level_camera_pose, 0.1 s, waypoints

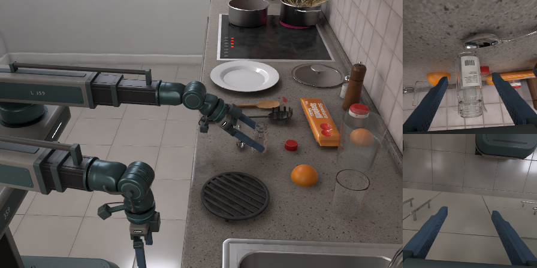R -143 826 671, 0 100 -1, 5 1 100, 80. L 169 723 1012, 82 57 -12, 15 -1 99, 80. Camera 1059, -1 57 82, 100 1 0
R464707418500600499505501600080 L542681503582557488515499599080

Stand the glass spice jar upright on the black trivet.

R464707418500600500505500600080 L544681503
